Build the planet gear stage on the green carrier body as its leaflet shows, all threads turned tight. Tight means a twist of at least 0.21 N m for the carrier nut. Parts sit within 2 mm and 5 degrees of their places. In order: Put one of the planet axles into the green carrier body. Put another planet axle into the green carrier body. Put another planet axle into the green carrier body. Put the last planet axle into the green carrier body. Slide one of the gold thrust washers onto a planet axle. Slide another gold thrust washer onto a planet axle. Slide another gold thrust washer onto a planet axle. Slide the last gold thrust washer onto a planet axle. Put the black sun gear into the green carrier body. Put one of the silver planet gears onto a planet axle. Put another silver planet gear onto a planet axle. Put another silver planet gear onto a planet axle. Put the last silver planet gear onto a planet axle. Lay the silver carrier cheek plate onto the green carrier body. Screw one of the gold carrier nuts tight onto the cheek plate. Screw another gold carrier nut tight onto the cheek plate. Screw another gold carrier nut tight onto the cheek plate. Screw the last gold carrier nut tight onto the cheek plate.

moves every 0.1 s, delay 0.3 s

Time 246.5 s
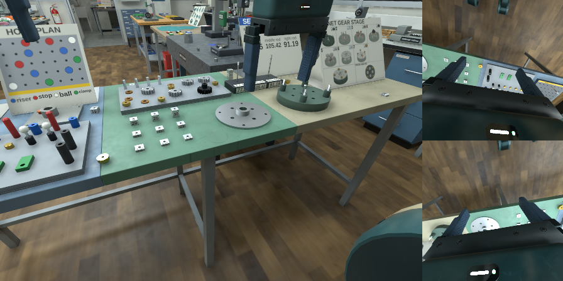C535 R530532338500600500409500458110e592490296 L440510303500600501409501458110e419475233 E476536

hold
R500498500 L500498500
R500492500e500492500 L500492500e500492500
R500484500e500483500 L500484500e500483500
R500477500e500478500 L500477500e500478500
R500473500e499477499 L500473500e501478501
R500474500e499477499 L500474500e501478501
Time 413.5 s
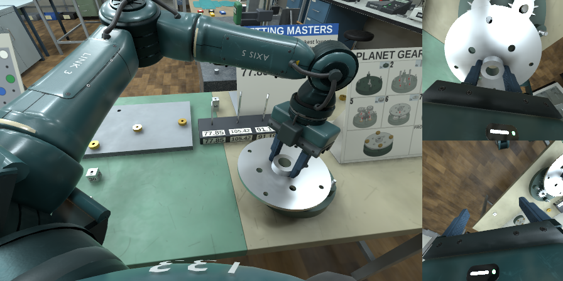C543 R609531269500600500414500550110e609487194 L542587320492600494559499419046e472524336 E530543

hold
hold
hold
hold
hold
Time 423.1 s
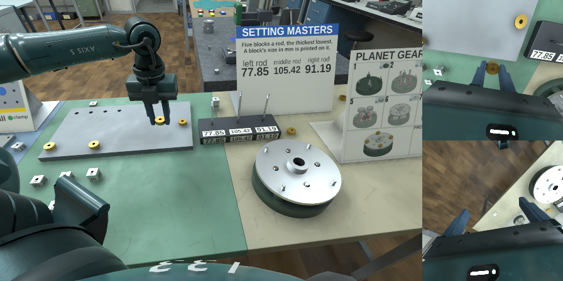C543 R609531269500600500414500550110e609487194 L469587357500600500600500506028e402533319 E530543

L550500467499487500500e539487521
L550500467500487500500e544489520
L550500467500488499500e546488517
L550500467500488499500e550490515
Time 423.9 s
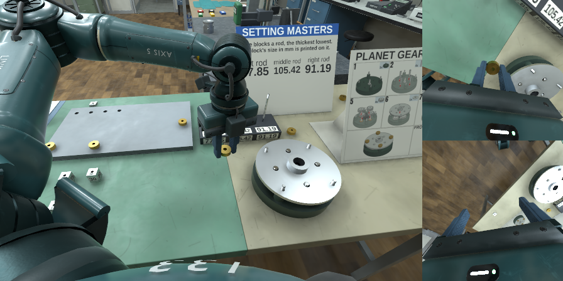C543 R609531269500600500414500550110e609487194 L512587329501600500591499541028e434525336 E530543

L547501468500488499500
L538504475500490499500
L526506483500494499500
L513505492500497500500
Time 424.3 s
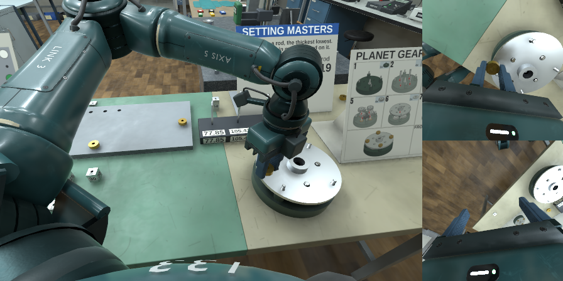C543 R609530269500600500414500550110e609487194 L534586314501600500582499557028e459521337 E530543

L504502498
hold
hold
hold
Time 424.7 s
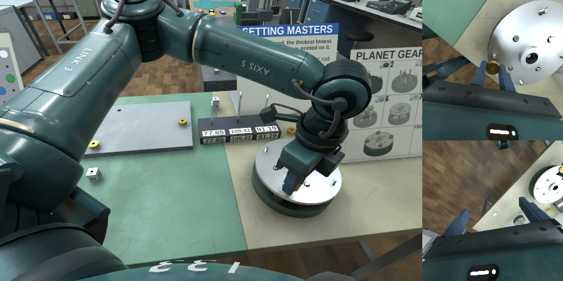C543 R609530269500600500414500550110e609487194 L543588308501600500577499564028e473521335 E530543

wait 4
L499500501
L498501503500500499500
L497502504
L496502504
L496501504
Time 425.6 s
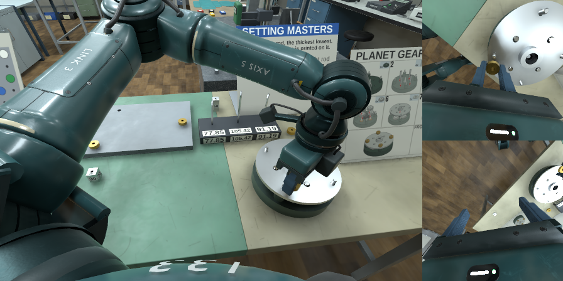C543 R609530269500600500414500550110e609487194 L543588308501600500577499564028e473522335 E530543

L497501504
L497502504
L498504502
L499505500
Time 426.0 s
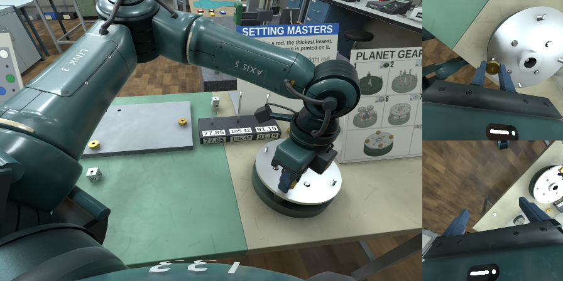C543 R609530269500600500414500550110e609487194 L542589310502600500577499564028e471522336 E530543

L500505500
L501505500
L501505500
L500505500
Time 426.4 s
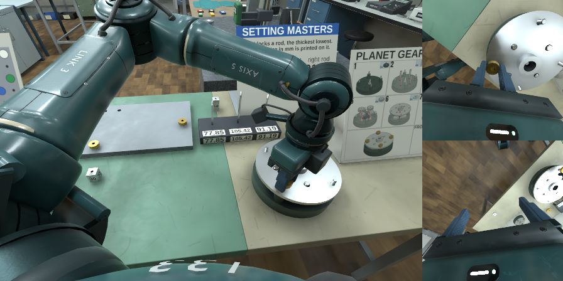C543 R609530269500600500414500550110e609487194 L541591311502600500577499564028e470523336 E530543

L500506500
L500505500
hold
L500500500
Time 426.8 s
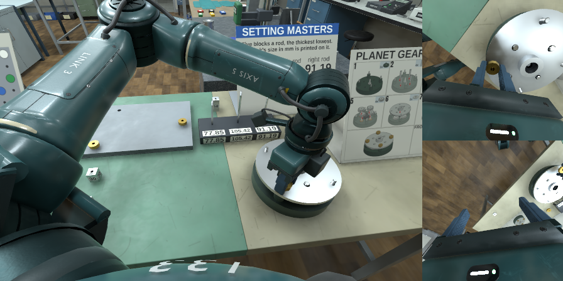C543 R609530269500600500414500550110e609487194 L541593311502600500577499564028e470524337 E530543

hold
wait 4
L500500500500522500500
L500500500500545500500
L500500500500554500500
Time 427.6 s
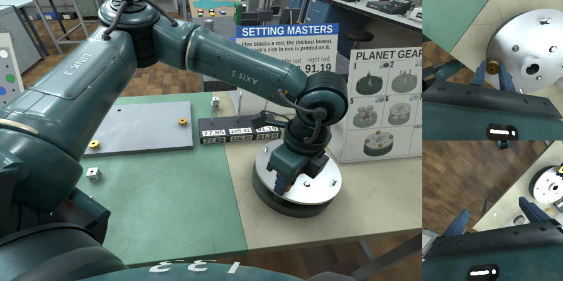C543 R609530269500600500414500550110e609487194 L541593311502600500577499564028e470524337 E530543

L500500500500554500500
L500500501500554500500
L500500501500555500500
L501500501500555500500
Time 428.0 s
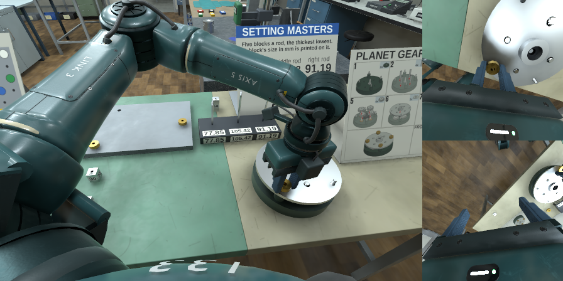C543 R609530269500600500414500550110e609487194 L541593311502600499598498518028e470526337 E530543

L501500501500555500500e501501500
L501501501500555500500
L501501501501555500500
L501501501501554500500
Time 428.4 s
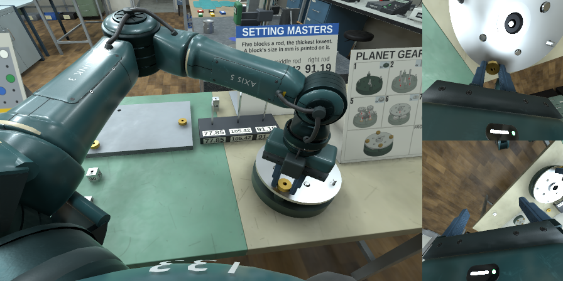C543 R609530269500600500414500550110e609487194 L541594311501600499581498442028e470529338 E530543

L502501500500554500500
L502501500500554500500
L502501500501555500500
L502501500500555499500
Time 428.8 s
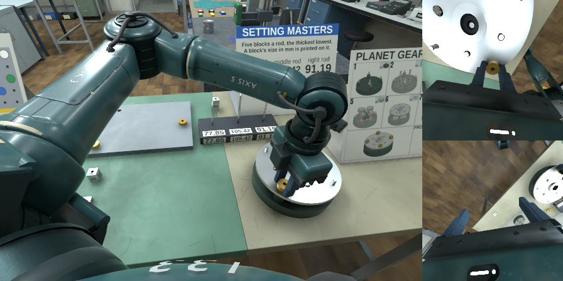C543 R609531269500600500414500550110e609487194 L541594311501600499515499401028e470530338 E530543

L502501500500555499500e500501500
L502501500500555499500
L502501499500555500500
L502501499500554500500
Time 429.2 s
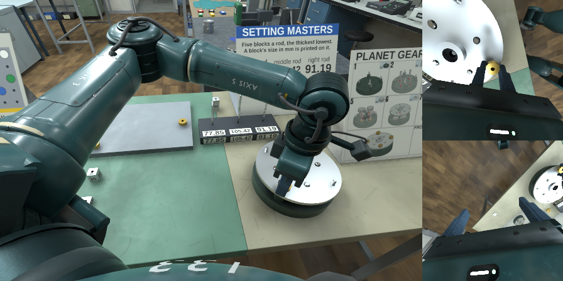C543 R609531269500600500414500550110e609487194 L541594312500600499439500420028e470532338 E530543

L502501499500554499500
L502501499500555499500
L501501499500555500500
L501501499500555500500e500499500
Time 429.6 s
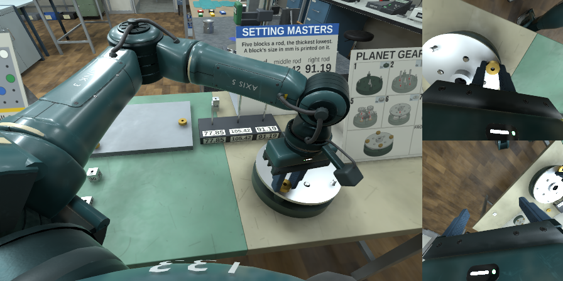C543 R609530269500600500414500550110e609487194 L541594312500600500401500488028e470533338 E530543

L501501499500555500500
L501501499500555500500
L501501499500555500500
L500501499500554500500
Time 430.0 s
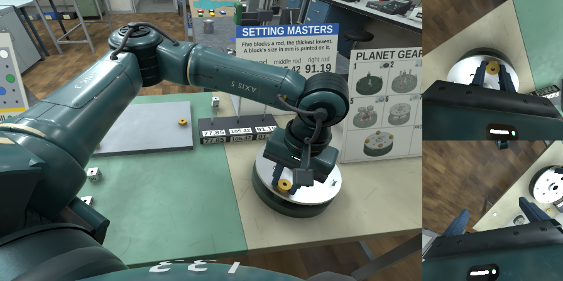C543 R609530269500600500414500550110e609487194 L541594312501600501423500563028e470534338 E530543

L500501499500551500500
L500501499500532500500
L500501499500512500500
hold
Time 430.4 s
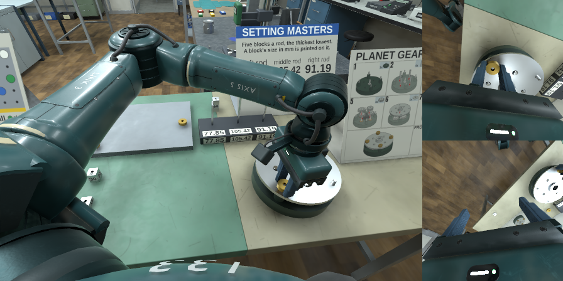C543 R609531269500600500414500550110e609487194 L541594311502600500492500600028e470535338 E530543

hold
L500501499500499500511
L500501500500495500500
L500500500500477500500
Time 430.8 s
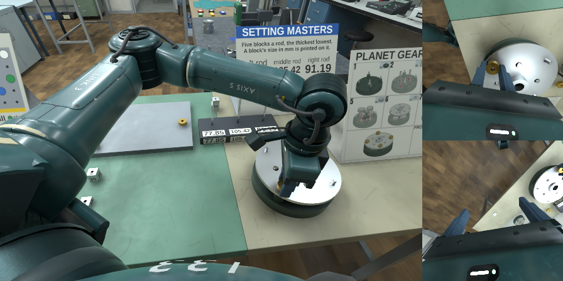C543 R609531269500600500414500550110e609487194 L541594311502600500520500598028e470535338 E530543

L500500500500458500500e499495500
L500500500500449500500
L500500500499447499500
L501499500499446499500
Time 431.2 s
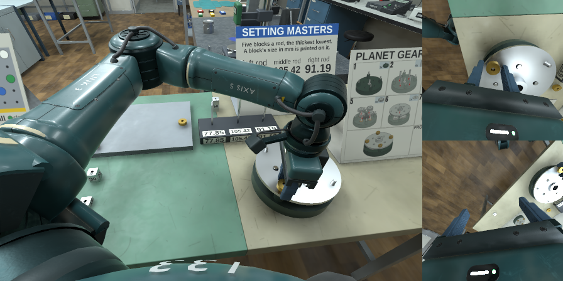C543 R609531269500600500414500550110e609487194 L541594311502600500507500600039e470536338 E530543

L500500500499447500500
L500500500500447500500
L500500500500447500500
L500500500499447499500e501495499
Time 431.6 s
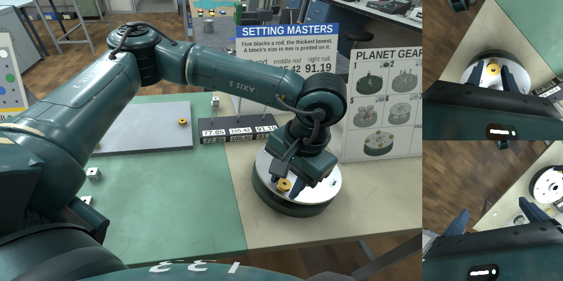C543 R609530269500600500414500550110e609487194 L541594311502600500435501576039e470534338 E530543

L500500501499447499500
L500500500499447500500
L500500500499448500500
L500500500500448500500
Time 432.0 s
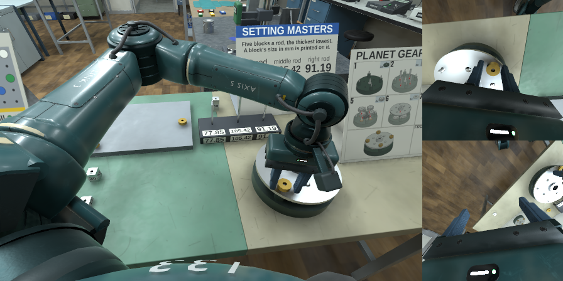C543 R609530269500600500414500550110e609487194 L541594311502600500400502509039e470533338 E530543

L500500500500447500500
L500500500500447500500
L500500500499447500500
L500500500499447499500e500493499
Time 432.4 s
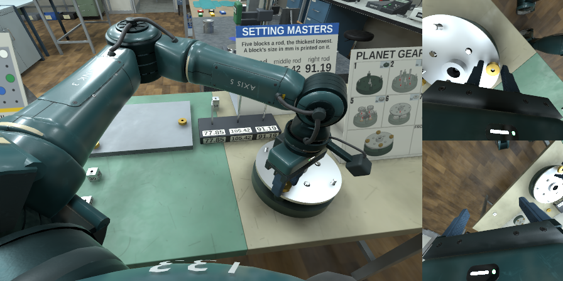C543 R609530269500600500414500550110e609487194 L541594311502600500423501437039e470532338 E530543

L500500500500447499500
L500500500500447500500
L500500500499447500500
L500500500499447500500
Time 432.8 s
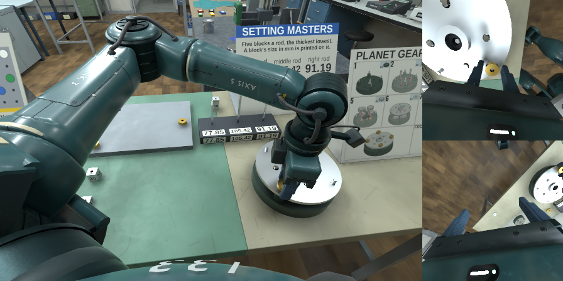C543 R609530269500600500414500550110e609487194 L541594311502600500490500401039e470531338 E530543

L500500500500447500500
L500500500500447500500
L500500500499447500500
L500500500499447500500
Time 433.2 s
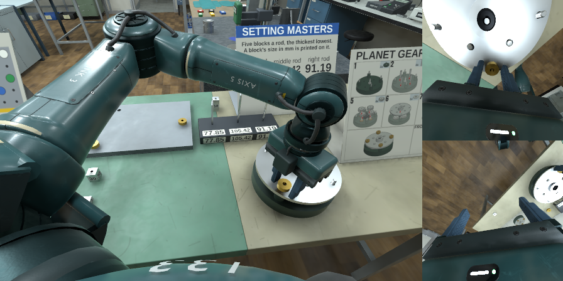C543 R609530269500600500414500550110e609487194 L541594311502600500563499422039e470530338 E530543

L500500500500450500479
L500500500500468500500
L500500500500490500500
L501500500500519500500e500498500
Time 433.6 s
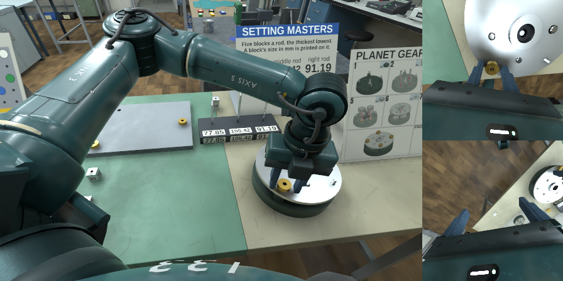C543 R609530269500600500414500550110e609487194 L541594311502600500599498489039e470529337 E530543

L501500500500541500500
L501500500501552500500
L501500500501554500500
L501500500500555500500
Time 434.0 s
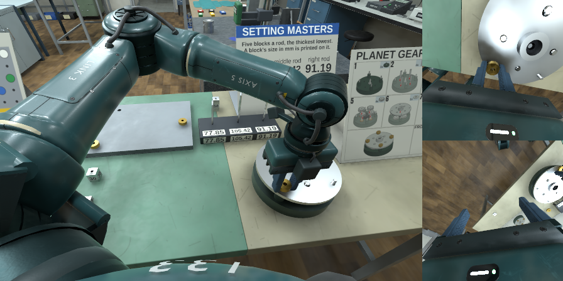C543 R609530269500600500414500550110e609487194 L541594311501600500600499506026e470528337 E530543

L501500500500555500500
L502500500501555500500
L502500500501555500500e500499500
L502500500501555500500
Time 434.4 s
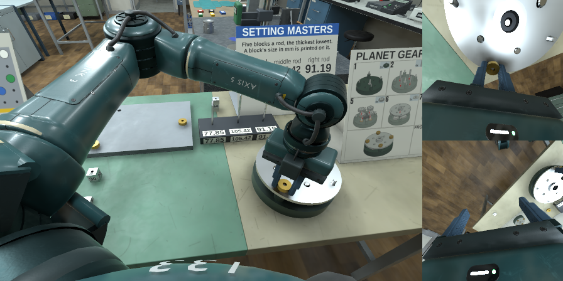C543 R609530269500600500414500550110e609487194 L541594311501600500576499435026e470530338 E530543

L502500500501555500500
L502500499501554500500
L502500499501554500500
L502500499501555499500
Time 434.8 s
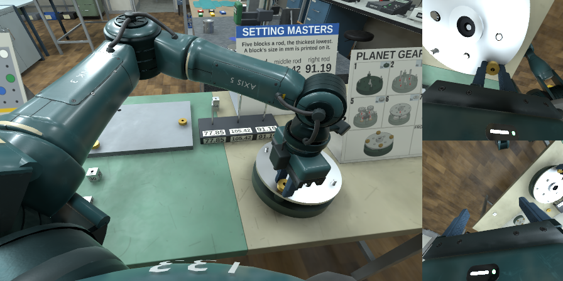C543 R609530269500600500414500550110e609487194 L541594311501600500508500400026e470530338 E530543

L502500499500555499500
L502500499501555500500
L502500499501555499500
L502500499500555499500e500500500
